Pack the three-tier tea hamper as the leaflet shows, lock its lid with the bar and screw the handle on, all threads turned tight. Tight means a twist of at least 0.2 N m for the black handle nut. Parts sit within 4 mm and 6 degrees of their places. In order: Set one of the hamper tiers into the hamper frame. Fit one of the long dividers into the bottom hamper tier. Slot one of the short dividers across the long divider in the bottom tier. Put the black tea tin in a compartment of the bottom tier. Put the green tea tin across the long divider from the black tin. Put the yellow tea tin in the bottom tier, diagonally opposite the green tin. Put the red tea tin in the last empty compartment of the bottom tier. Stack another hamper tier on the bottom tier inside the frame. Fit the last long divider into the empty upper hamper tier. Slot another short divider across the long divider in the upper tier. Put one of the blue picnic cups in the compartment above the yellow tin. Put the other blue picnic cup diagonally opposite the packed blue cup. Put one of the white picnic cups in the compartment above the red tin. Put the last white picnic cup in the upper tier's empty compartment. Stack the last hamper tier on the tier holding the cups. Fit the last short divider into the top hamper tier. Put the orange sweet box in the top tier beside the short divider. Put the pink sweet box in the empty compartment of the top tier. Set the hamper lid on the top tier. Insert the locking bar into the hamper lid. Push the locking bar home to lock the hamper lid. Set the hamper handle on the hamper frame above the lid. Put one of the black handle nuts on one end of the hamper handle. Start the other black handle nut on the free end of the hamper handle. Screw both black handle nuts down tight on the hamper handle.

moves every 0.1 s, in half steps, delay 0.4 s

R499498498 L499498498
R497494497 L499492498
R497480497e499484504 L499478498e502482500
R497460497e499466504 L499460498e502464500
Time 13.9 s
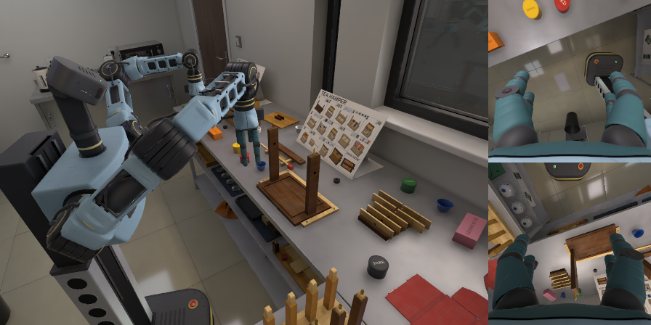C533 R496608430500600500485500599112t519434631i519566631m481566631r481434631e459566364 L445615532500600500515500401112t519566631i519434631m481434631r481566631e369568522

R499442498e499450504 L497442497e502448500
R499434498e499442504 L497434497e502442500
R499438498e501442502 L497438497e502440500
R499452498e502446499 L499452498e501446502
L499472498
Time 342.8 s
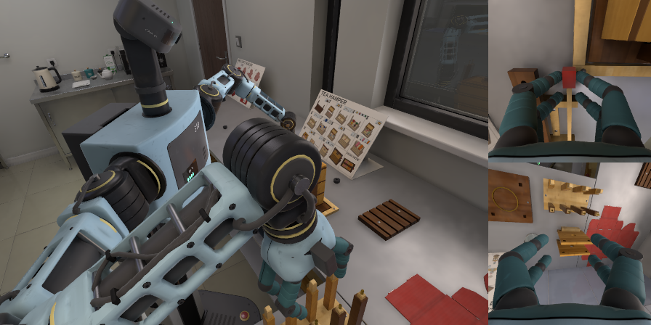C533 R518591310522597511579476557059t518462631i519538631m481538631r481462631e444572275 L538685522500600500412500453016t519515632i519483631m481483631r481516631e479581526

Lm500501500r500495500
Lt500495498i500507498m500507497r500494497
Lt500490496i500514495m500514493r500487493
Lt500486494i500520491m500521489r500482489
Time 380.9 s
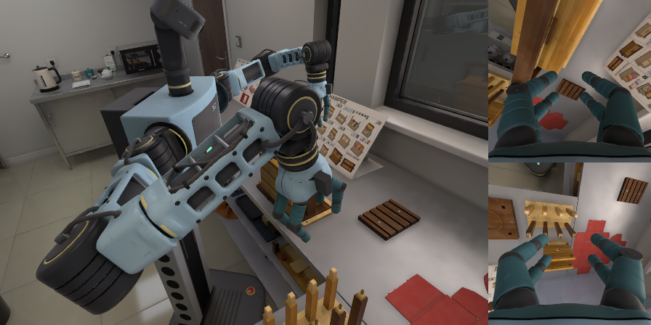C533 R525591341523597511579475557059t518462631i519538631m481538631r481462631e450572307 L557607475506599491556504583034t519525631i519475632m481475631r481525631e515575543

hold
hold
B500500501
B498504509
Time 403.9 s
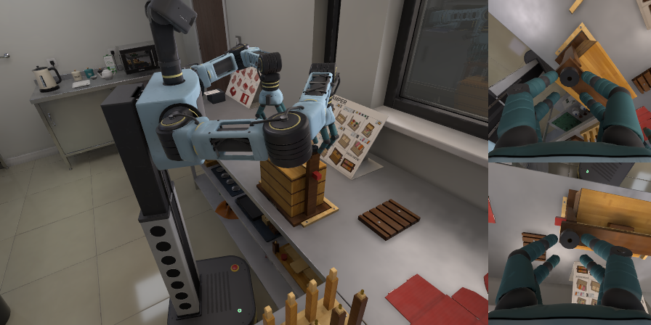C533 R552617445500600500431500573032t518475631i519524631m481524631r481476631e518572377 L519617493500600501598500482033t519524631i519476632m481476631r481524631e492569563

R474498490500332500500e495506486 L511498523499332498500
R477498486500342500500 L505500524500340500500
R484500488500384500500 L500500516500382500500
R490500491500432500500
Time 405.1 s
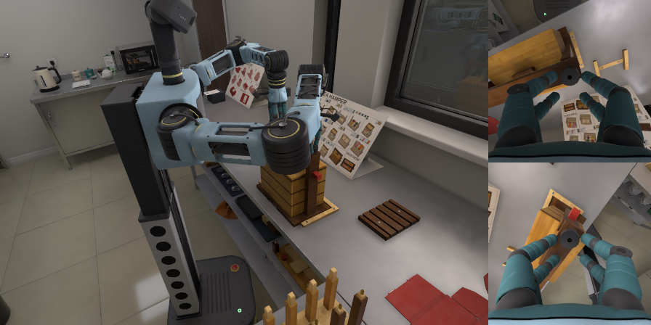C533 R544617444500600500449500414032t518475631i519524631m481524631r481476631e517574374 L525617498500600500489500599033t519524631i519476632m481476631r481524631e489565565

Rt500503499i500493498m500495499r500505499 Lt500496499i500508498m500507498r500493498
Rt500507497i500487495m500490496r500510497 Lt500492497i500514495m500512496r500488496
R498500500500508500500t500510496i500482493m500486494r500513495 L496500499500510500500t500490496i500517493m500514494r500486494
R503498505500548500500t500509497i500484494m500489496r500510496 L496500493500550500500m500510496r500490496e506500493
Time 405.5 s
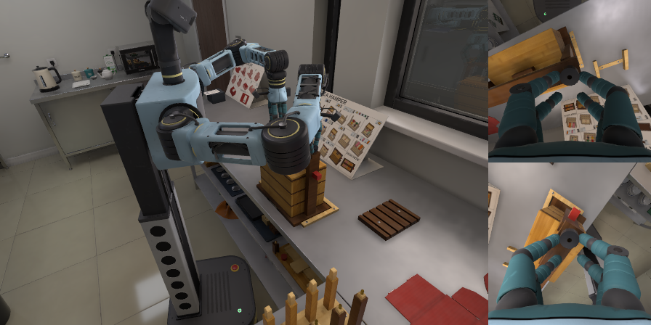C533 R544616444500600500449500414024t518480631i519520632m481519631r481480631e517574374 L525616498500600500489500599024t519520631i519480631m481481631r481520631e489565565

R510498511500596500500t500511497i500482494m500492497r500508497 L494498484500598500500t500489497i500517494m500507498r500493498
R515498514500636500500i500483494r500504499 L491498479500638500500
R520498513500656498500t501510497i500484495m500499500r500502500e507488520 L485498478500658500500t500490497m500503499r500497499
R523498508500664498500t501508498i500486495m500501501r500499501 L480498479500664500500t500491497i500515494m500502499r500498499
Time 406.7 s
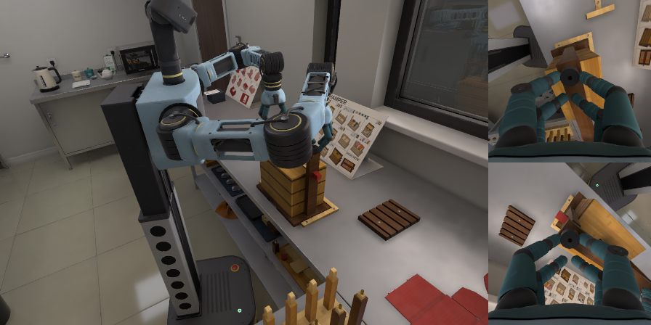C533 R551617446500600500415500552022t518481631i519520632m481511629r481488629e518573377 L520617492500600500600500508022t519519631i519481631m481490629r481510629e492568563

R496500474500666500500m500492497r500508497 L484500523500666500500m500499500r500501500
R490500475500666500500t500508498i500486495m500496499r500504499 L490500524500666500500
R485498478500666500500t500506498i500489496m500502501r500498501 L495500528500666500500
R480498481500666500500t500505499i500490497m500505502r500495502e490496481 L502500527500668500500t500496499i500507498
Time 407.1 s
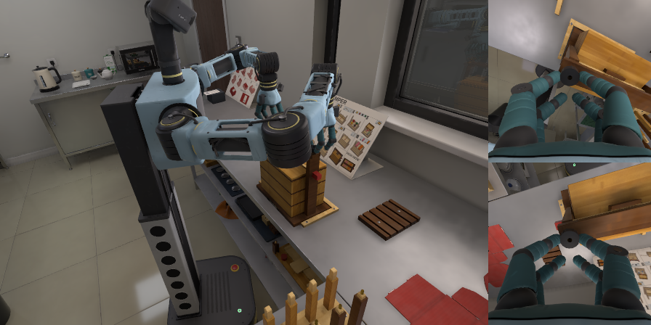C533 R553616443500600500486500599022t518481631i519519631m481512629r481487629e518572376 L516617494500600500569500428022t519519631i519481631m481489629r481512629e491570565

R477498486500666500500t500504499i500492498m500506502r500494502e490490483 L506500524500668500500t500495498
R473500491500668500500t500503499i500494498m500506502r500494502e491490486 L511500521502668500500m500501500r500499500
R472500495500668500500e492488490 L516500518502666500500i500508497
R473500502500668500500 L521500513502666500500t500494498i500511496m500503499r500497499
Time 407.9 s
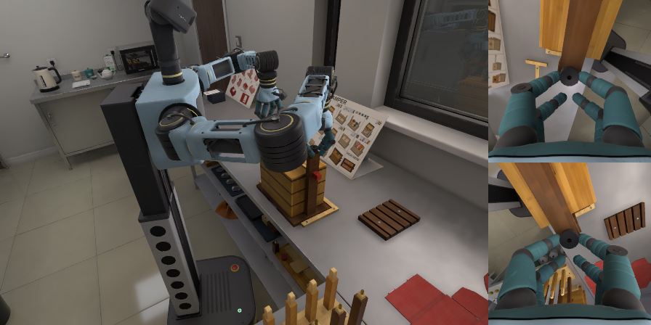C533 R548617437500600500600500493022t518480631i519519631m481514630r481485630e514569369 L517617501500600500415500447022t519519631i519481631m481488629r481512629e487575569

R489498522502658500500t501508498i500487496m500497499r500503499e506486518 L520500486500660500500t500494498i500510497m500498500r500502500
R491498518500618500500i500488496m500500501r500499500 L513500489500618500500t500495499i500509498m500497501r500503501
R495498511500570498500t500507498i500489497m500502501 L506500491500570500500i500509497
Rt500506498i500491497m500504501r500496501 L501498496t500494498i500511496m500500501r500500501
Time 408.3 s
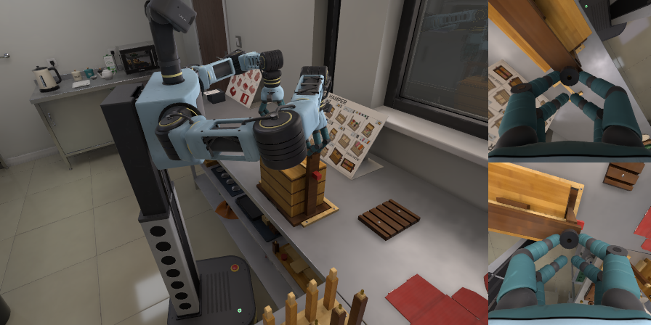C533 R544617439500600500558500419021t518481631i519518631m481509628r481490628e514568369 L521617502500600500405500532021t519518631i519481631m481492628r481509628e488577569

Rt500504499i500492498m500505502r500496502 Lt500494498i500511497m500501500r500499500
Ri500493497m500505501r500495501 Li500509497m500501500r500499500
Ri500492497m500503501r500497501 Lt500495499m500499500r500501500
R499500498500492500500t500503499i500494498m500501500r500499500 L496500501500492498500t500496499i500507498
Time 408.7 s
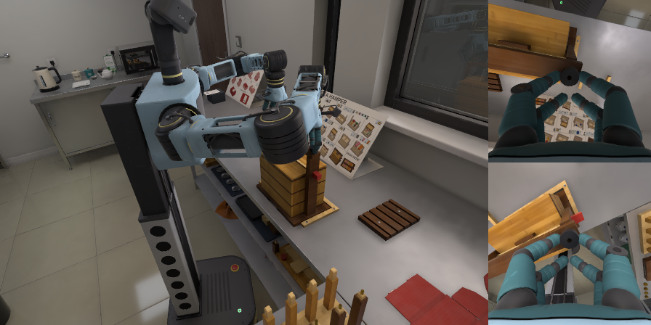C533 R543617442500600500501500400021t519481631i519519631m481508628r481490628e515566371 L524617500500600500441500580022t519519631i519481631m481489629r481511629e490578567

R500500492500452500500t500501500i500498500m500499500r500501500 L490500506500450498500t500499500i500502500m500499500r500501500
R502500484500404500500t500499500i500501500r500501500 L485500511500402500500t500501500i500499500e489492510
R505498479500364500500t500497500i500503500m500502500r500498500 L479500511500362500500t500503500i500497500m500497500r500503500e484486517
R510498478500344500500t500495500i500505500m500505500r500495500 L475498510500344500500t500505499i500495499m500495500r500505500e484488517
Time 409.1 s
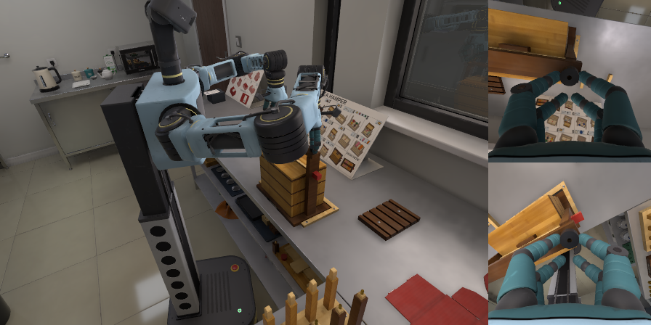C533 R544617442501600500499500400022t518481631i519519631m481513629r481486629e514566371 L524617500500600500442500582022t519519631i519481631m481490629r481511629e490578566

R513498480500336500500 L472498506500336500500t500506499m500490501r500510501e487492513
R518500484500334500500t500498500m500507501r500495501 L471498499500334500500t500503500i500498500m500490502r500509502e492492506
R521500489500334500500m500506501r500495501 L473500493500332500500m500492502r500508502e495490505
R524500494498334500500m500506502r500495502 L474500490500334500500t500499501
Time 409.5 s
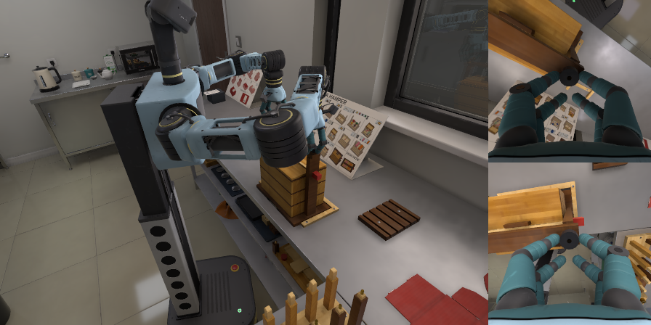C533 R544617440501600500545500411026t518478631i519521632m481513629r481486629e514567370 L522617501500600500411500545026t519521631i519478632m481488629r481512629e489577568

R525500500498334500500r500496501 L477500484500334500500m500497501
R523498508500332500500m500503501r500497501e512506519 L480498479500334500500r500502500
R520498513500332500500i500500499m500502500e511502521 L487498476500332500500
R517500516500332500500 L492498475500332498500r500501500
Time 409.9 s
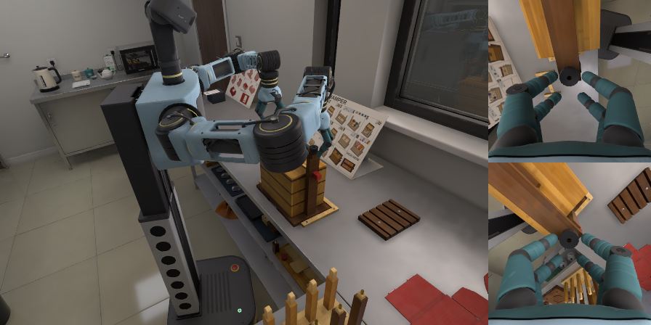C533 R547617437500600500598500478033t518476631i519524632m481520630r481480630e514569369 L518617501500600500409500460033t519525631i519475631m481478631r481522631e487576569

R514500520500334500500r500499500 L496500474500332498500
R509500523500334500500 L502500474500334498500
R504498526500334498500e512504526 L508500475498334500500e515482481
R498498526500334498500e511502523 L513498479498334500500
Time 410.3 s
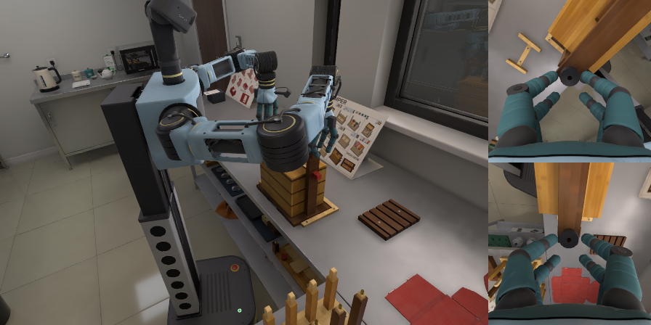C533 R551617438500600500578500562033t518476631i519524631m481523631r481477631e515570371 L515617498500600500474500404032t519524631i519476631m481476631r481524631e488574569

R492498525500334498500e509502521 L516498483500332500500
R484498523500334500500e508504518 L520498486500332500500
R481500520500334500500e505508512 L522500493500332498500
R477500517500334500500e504504509 L525500498500334498500
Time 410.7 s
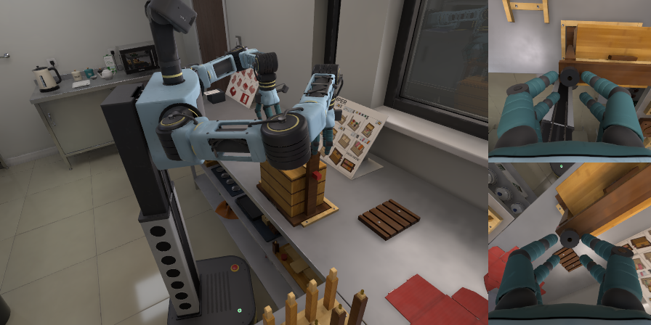C533 R553617442500600500501500600033t518476631i519524631m481524631r481476631e517572374 L516617494500600500558500419032t519524631i519476631m481476631r481524631e490572566

R474500512500334500500 L523498506500334498500
R472498506500334500500 L522498511500334498500
R471498499500334500500 L519498517500332500500
R471498493500334500500e497510489 L514498520500332500500
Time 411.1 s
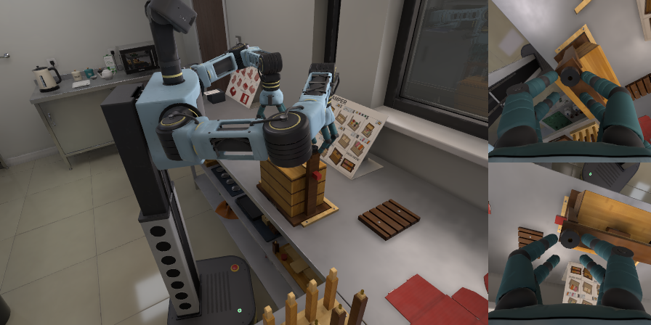C533 R551617445500600500423500564033t518476631i519524631m481524631r481476631e518572377 L519617492500600500600500495032t519524631i519476631m481476631r481524631e492569563

R474500488500334500500e495506486 L509498523500332500500
R477500486500342500500e494504484 L505500524500342498500
R484500488500382500500 L502500517500384498500
R490498491500430500500 L500500510500432498500
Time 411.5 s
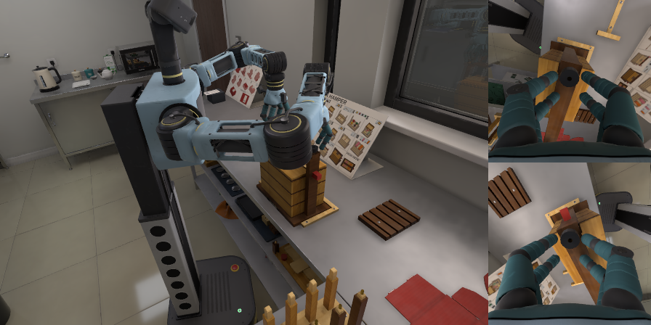C533 R547617446500600500402500481033t518476631i519524631m481524631r481476631e518573377 L523617494500600500567500574032t519524631i519476631m481476631r481524631e491567563

R495498497
L498498501500490500500
hold
hold
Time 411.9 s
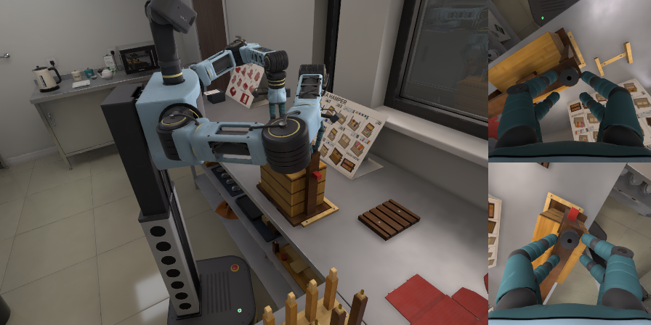C533 R544617445500600500443500418033t518476631i519524631m481524631r481476631e517574374 L524617497500600500496500600032t519524631i519476631m481476631r481524631e489565565

hold
hold
L498500500
hold
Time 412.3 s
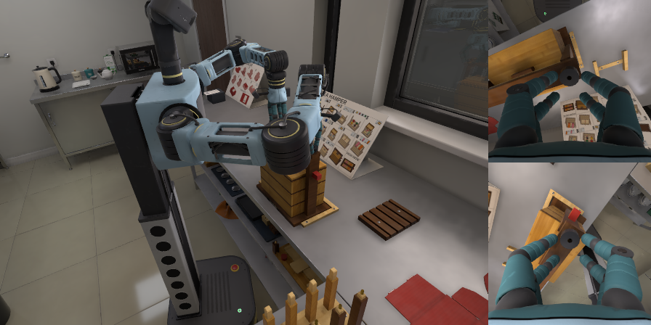C533 R544617444500600500450500414033t518476631i519524631m481524631r481476631e517574374 L524617498500600500488500599032t519524631i519476631m481476631r481524631e489565565

L499500498
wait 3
Rt500505500i500496500m500495500r500505500 Lt500495500i500506500m500505500r500496500
hold
Rt500505500 Lt500495500m500505500r500496500
Rt500504500i500496500m500497500r500504500 Lt500499500i500501500m500501500r500498500
Rt500503499m500497499r500503499 Lt500496499i500507498m500506498r500495499
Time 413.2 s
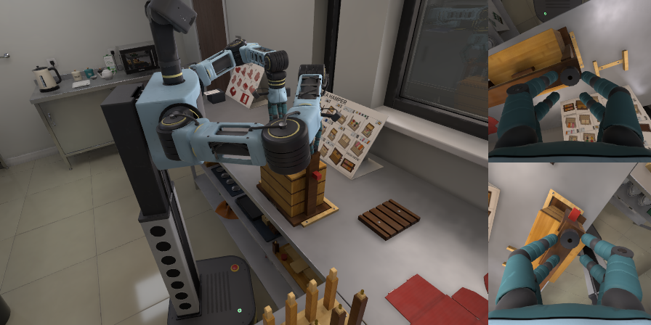C533 R544617444500600500450500414033t518476631i519524631m481524631r481476631e517574374 L524617497500600500488500599032t519524631i519476631m481476631r481524631e489565565

Rt500506497i500491497m500491497r500509497 Lt500492497i500513496m500512496r500489497
Rt500510496i500485495m500486495r500514495 Lt500489496i500517494m500516494r500485495
Rt500510496i500484494m500487495r500513495 Li500516494m500512495r500488495
R498498500500508500500t500511496m500490496r500510496 L497500497500508500500t500489496i500516494m500507497r500493497
R503498505500550500500t500511497 L496498491500550500500t500491497i500514495m500501500r500499500
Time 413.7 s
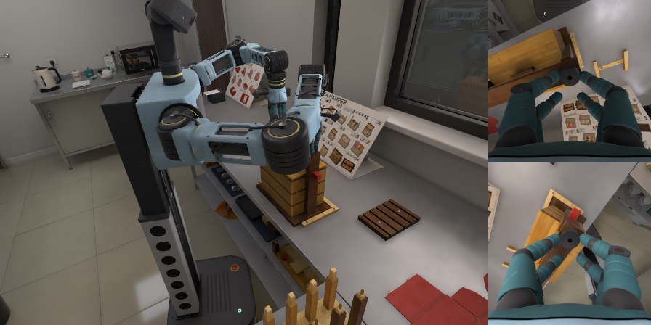C533 R544617444500600500450500414024t518481631i519521631m481518631r481482631e517574374 L524617498500600500488500599024t519520631i519480631m481481631r481519631e489565565

R508498510500598498500t500510497i500485495m500497499r500502499 L494498484500598500500t500492498i500512496m500498501r500502501
R514498512500638498500i500486496m500498500r500502500e506492516 L491498477500638500500t500493498i500511496m500497501r500503501e513506487
R518498511500656498500t500508497i500487496m500499500r500501500e506490518 L487498476500656500500t500494499i500510497m500497502r500503502e513508487
R521498507500664500500t500507498i500489497m500501501r500499501e504490515 L483498477500664500500i500509498m500496502r500504502e510506492
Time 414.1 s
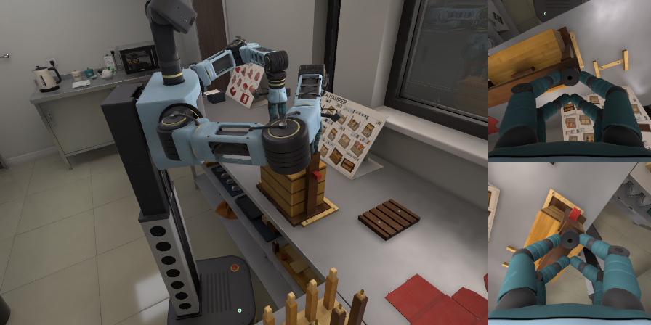C533 R544617444500600500449500414021t518482630i519519630m481507627r481493627e517574374 L524617497500600500489500599021t519519631i519482631m481494626r481508627e489565565

R522498503500666500500t500506499i500490497m500502501r500498501e503492511 L478500482500666500500i500508497
R523498497500666500500t500505499i500492498m500503501r500497501e502496507 L475500486500666500500t500495499i500507498m500497501r500503501
R523498491500666498500t500505499i500493498m500504501r500496501e501492504 L471500491500666500500t500496499i500506498m500497501r500504501
R520498486500666498500t500504499i500495499m500505502r500495502 L470500497500666500500t500497499i500505499m500496501r500504501
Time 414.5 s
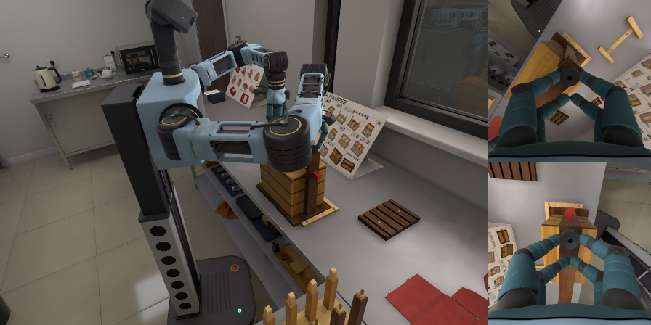C533 R547617446500600500406500467021t518482630i519520631m481507627r481493627e518573376 L524617494500600500555500583022t519519631i519481631m481491628r481510628e491566563

R517498481500666498500t500503499i500496499m500505502r500495502 L470500503500666500500i500504499m500496501r500504501
R511498478500666500500 L473500510500668500500
R508500477500666500500m500503501r500497501e493494486 L476500515500668500500t500496499i500506498m500499500r500500499
R502500476500668500500t500502499e492492484 L479500520500668500500t500494498i500509497m500503499r500496499
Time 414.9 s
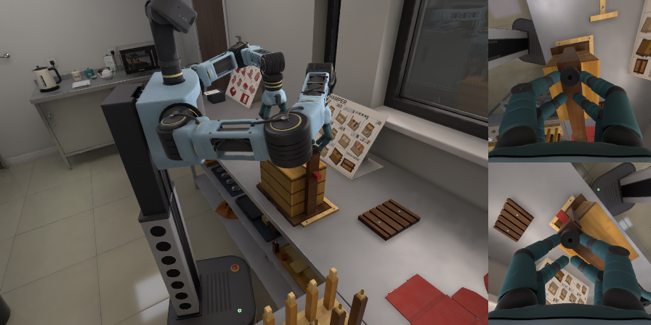C533 R550617446500600500409500542022t518482631i519520631m481509628r481491628e518572377 L521617492500600500598500521022t519519631i519481631m481489629r481513630e492567563

R496500474500668500500t501503499i500494498m500500499r500500499e489490479 L484500523502666500500t500493498i500511496m500506498r500494498
R490500475500668500500t501505499i500493498m500498499r500502499 L490500524502666500500t499492498i500512496m500507498r500494498
R483498477500666500500t501508498i500490497m500494498r500506498 L496500526500666500500
R478498482500666500500t500510497i500487496m500492497r500508497 L502498525500668500500t500494498i500511497m500501500r500499500e486512517
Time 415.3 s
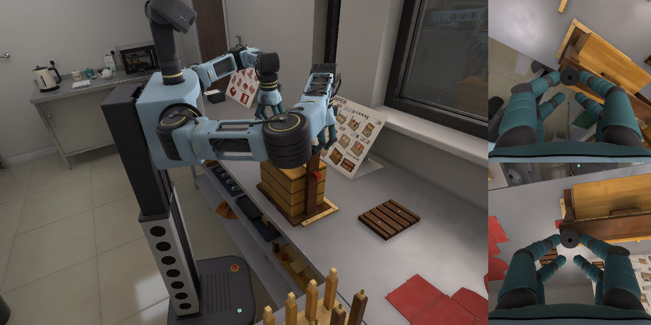C533 R553617443500600500475500597023t518481631i519520631m481514630r481486630e518572376 L517617493500600500577500437023t519519631i519481631m481485630r481517630e491570565

R474500488500666500500 L506500524500668500500t500495499i500509498m500498501r500502501
R473500493500668500500t500508497i500489496m500497499r500503499 L511500521500668500500t500497499i500507498m500496502r500504502
R472500497502668500500t500507498i500492497m500502501r500498501e492488490 L516500518500666500500t500498499i500506498m500495501r500505501
R472500504502666500500t500505499i500494498m500504502r500496502 L521500515500666500500i500506498m500495501r500505501
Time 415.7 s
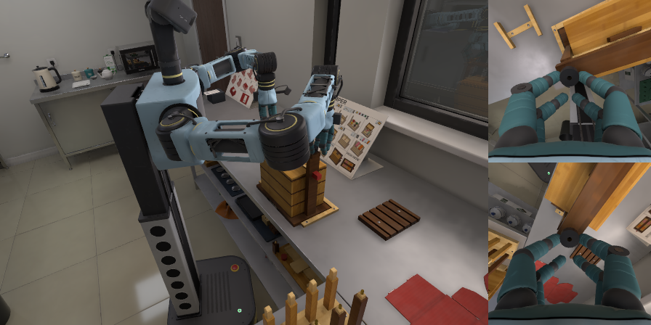C533 R552617439500600500560500580022t519481631i519519631m481513629r481487629e516571372 L515617497500600500500500400021t518518631i519481631m481491628r481511628e489573568

R473500508500666500500i500495499m500505502r500495502 L524500510500666500500t500499500m500496501r500504501
R476498515500666500500t501505499 L524500502500668500500t500497499i500508497m500499500r500501500e511510490
R481500518500668500500t501504499i499496499m500503501r500497501 L526500496500668500500t500494498i500512496m500505498r500495498e513504487
R484500523500668500500i499496499m500503501r500497501 L523500491500668500500t500493498i500513496m500507498r500493498
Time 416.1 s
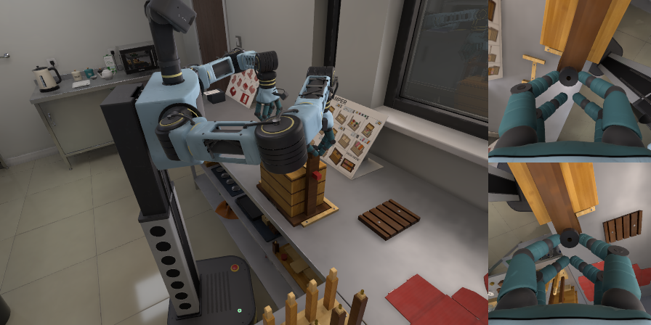C533 R548617437500600500600500504022t518481631i519519631m481508627r481492627e514570369 L517617500500600500422500437022t518518631i519479632m481489629r481513629e487575570

R489500522500660500500i499497499 L520500486500660498500t500492498i500514496m500507498r500493498
R492500517500618500500t500503499i499497499 L511498488500618498500
R494500509500570500500i499497499e502488509 L506498491t500493498i500512496m500501500r500499500
Rt500504499i499496499e501492504 Lt500494498i500510497m500498501r500502501
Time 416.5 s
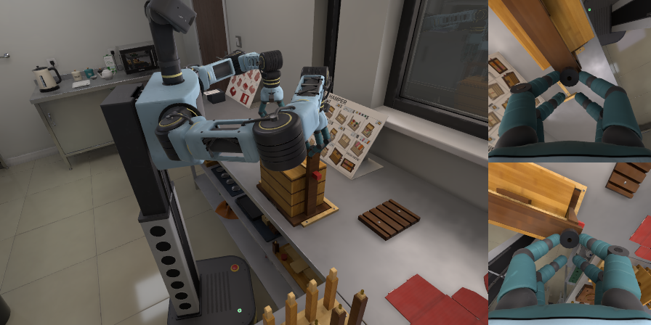C533 R545617439500600500566500425022t518481631i519519631m481512629r481488629e514568369 L521617501500600500402500521022t519519631i519480631m481486630r481516630e488577569

Rt500505498i499495498m500499499r500501499 L499500498500510500500t500496499i500508498m500495502r500505502
R498498500t500506498i499493498m500498499r500502499 Lt500497499i500506498m500494502r500506502
Rm500497499r500503499 Li500505498m500494501r500505501
Rt500507498i499491497m500496499r500504499 Lt500498500i500505499m500496501r500504501
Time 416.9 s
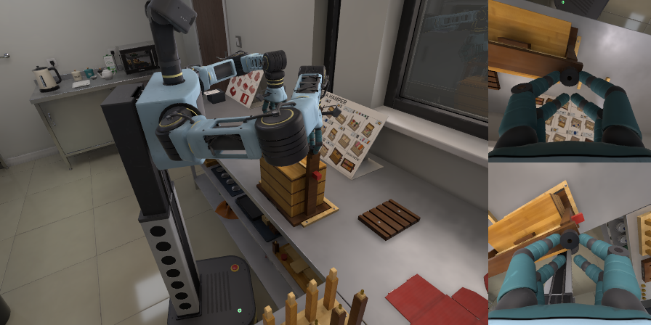C533 R544617442500600500502500400023t519481631i519520631m481514630r481486630e515567371 L523617500500600500439500579021t519519631i519481631m481493628r481509628e490578567

R499498498500492498500t500506499i500492498m500496499r500504499 L496498501500492500500i500503499
R500498490500450498500t500502500i500497500m500500499r500500499 L491498504500450500500t500499500i500501500m500501500r500499500
R502498482500402500500t500499500i500501500m500504501r500496501 L486498509500402500500t500501500i500499500r500499500
R506498477500364500500t500496500i500503500m500507501r500493501 L479500511500362498500t500503500i500497500m500499500r500501500
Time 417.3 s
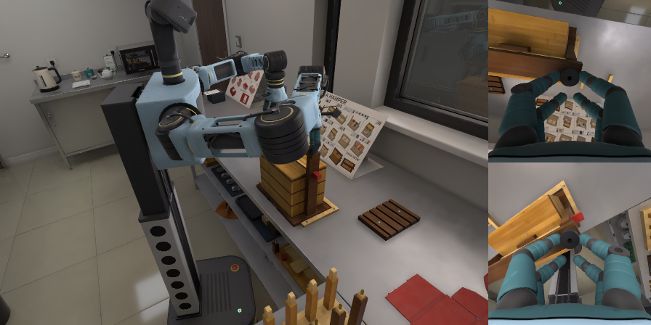C533 R544617442500600500498500400022t519481631i519520631m481513629r481487629e515566371 L523617500500600500442500582022t519519631i519481631m481487630r481514630e490578567

R508500477500344500500t500495499i500505499m500507501r500493501e497514489 L475500510500344500500t500505500i500495500m500496500r500504500
R513500480500338500500i500504500e498508493 L472500506500336500500t500505499m500492500r500507500
R518498484500334500500t500498500i500501500m500505501r500495501 L471498499500334500500t500502500i500498500m500492501r500507501e489484510
R521498489500334500500m500505501r500495501 L473498493500334500500m500493501
